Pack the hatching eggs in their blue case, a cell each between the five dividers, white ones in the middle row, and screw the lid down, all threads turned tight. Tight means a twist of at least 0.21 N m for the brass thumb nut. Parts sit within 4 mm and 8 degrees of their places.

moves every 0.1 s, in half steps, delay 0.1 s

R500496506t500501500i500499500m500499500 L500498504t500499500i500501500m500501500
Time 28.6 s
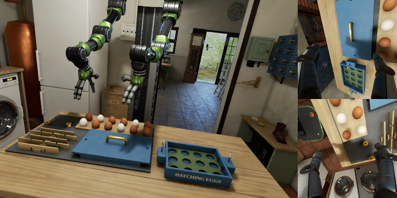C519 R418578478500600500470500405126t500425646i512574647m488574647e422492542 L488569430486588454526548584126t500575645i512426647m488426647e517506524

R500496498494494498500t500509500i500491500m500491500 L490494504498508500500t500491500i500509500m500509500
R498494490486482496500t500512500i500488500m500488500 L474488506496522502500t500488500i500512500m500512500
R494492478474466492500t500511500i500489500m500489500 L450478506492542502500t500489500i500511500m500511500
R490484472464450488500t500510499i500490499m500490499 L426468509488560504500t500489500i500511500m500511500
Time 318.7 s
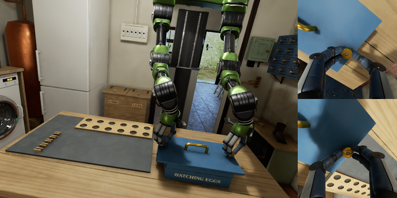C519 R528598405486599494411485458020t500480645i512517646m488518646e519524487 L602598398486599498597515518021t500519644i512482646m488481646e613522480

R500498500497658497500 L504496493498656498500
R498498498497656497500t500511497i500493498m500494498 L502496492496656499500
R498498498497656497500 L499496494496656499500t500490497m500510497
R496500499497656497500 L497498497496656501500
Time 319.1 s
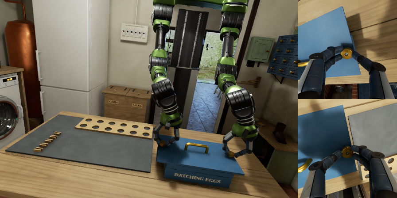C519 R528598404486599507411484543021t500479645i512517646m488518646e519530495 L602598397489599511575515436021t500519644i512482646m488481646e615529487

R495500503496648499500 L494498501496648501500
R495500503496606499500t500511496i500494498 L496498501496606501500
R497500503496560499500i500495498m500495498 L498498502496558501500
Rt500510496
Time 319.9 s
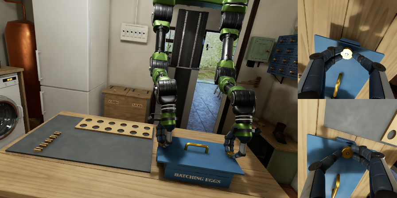C519 R527598404496599513470486594021t500480645i512517646m488518646e520533500 L602598397500599514506514401021t500520645i512482646m488481646e618532492

Rt500499500i500499500m500499500 L500496502t500501500i500501500m500501500
R499496504500472502500t500498500i500502500m500502500 L500494502500474500500t500502500i500498500m500499500
R502494500500426502500t500498500i500503500m500503500 L502494500500428500500t500502500i500497500m500497500
R504494499500382502500t500497500i500504500m500505500 L504494499500384500500t500503500i500496500m500496500
R506496501500356500500i500504500 L506496499498358500500t500504500i500495500m500495500
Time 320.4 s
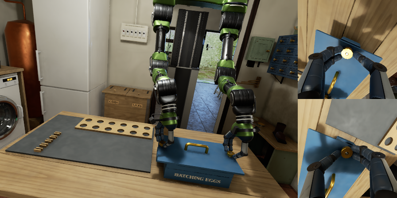C519 R527598405491599512442485580027t500476645i512519646m488521646e519532499 L602598397495599514536515408027t500523645i512479646m488478646e617531490

R505498503498348498500t500498500 L506496501498348498500t500504500i500496500
R505496505498344498500t500499500i500504500m500502500 L505496503498344498500i500497500
R505496507500344498500i500504500m500502500 L505496505498344498500
R502496509500344498500t500499500 L505496507498344498500m500499500
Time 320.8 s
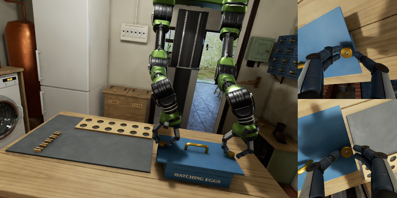C519 R528598405485599500401485506033t500474645i512524646m488524646e518528492 L602598397486599504594515469035t500527645i512475646m488475646e614526484

R500496508502344498500i500502501m500502501 L502496509500344498500i500499500
R500496508502344498500 L502498511500344498500
R498496508502346500500 L500498510502344498500
R496496507502346500500 L500498510502346498500
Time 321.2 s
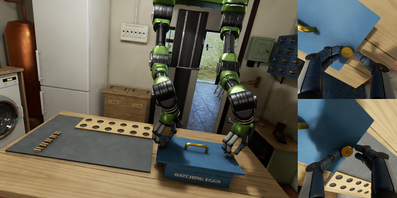C519 R527598405490599488433485427036t500473645i512526647m488526647e519521484 L602598398488599491583514554035t500527645i512474646m488474647e613519475

R496496507502346500500 L498496508502346500500
R495496505502344500500 L496496509500346500500
R495496505502344502500 L496496507500344500500
R495496505502344502500 L494496507500344502500
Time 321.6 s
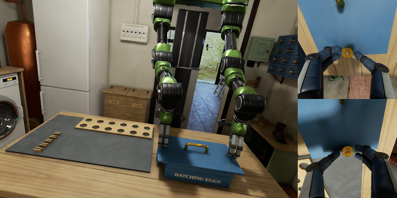C519 R527597405503599485514484402036t500473645i512526647m488526647e522518481 L602598398500599485511515598035t500527645i512474646m488474647e615515471

R493498503502344502500 L495496505500344502500
R494498501501344504500 L495496503500344502500
R494496499499344504500 L496496501500344502500
R496498499499344504500 L494496501499344504500
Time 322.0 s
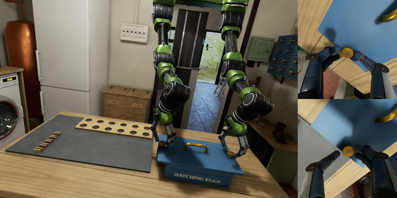C519 R526597405512599491579485440036t500473645i512526647m488526647e524520484 L601597398511599488439516578035t500527645i512474646m488474647e618518474

R497496497500344502500 L494498499499344504500
R498498498500344502500 L497498497497344503500
R500498498498344502500 L498498498498344502500
R504500499498344502500 L502500498498344502500
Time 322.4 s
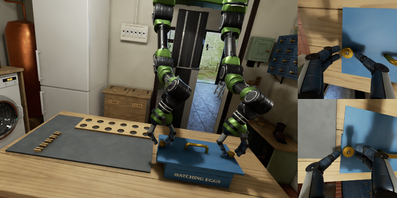C519 R526597405514599506593485535036t500473645i512526647m488526647e524528493 L601597397516599502402516490035t500527645i512474646m488474647e621527483

R504500501496372501500 L502500498496372501500
R502498500496420501500 L502498500496420501500
hold
hold
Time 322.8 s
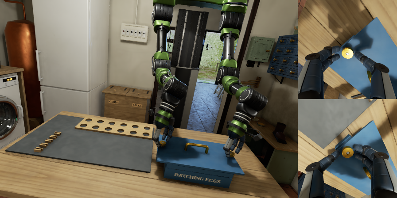C519 R527597405508599511560486579036t500473645i512526647m488526647e523532498 L601597397512599509422515439035t500527645i512474646m488474647e621530489

hold
hold
R502500502t500503501i500495500m500495500 L502502502500498502500t500497500i500503500m500504500
R502502502500500500500t500504501i500494500 Lt500496500i500504500m500505500
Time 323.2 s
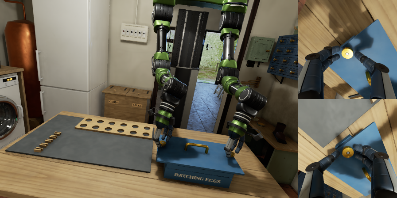C519 R527597405509599511559486580036t500473645i512526647m488526647e523532499 L601597397512599509423514438035t500527645i512474646m488474647e621531489

R502504502t500504500i500494500m500495500 L502504502m500505500
Rt500505500i500496500m500495500 Lt500496500i500504500m500505500
R500502502t500505499i500497499m500497499 L500502502t500499500i500504500m500504500
R500500502500508500500t500508497i500494498m500494498 L500500502500508500500t500501500i500501500m500500501
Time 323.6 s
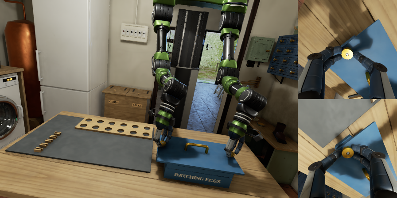C519 R527598405508599511559486580024t500479646i512519647m488520647e523532498 L601598397511599509423514437026t500523645i512479646m488480647e621531489

R497500503500548500500t500512496i500490497m500491497 L498500502500550500500t500496499i500502500m500503499
R495498503500596500500t500510496i500491497m500491497 L495498503500598500500t500492498i500504499m500506498
R495498503500632500500t500511496i500491497m500489497 L495496505500634500500t500495498i500502499m500504498
R495496505500650500500t500507498i500494498m500493498 L494496507500648500500t500495499
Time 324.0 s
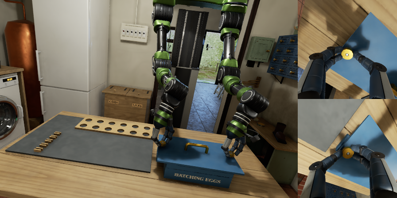C519 R527598405513599507586485549021t500481644i512518646m488520646e524529495 L601599397514599504404515475022t500521645i512482646m488481646e621528485

R495496505500654502500t500508498i500493498m500491498 L498496508500654502500t500495498i500502499m500504498
R494496507502656502500t500509497i500491497m500490497 L498496508502656502500t500493498i500503499m500505498
R496496507502656502500t500511497i500490497m500489497 L502496509502656500500t500492498i500504499m500506498
R496496507502656500500t500510497m500490497 L502496509502656500500t500491497i500505499m500507498
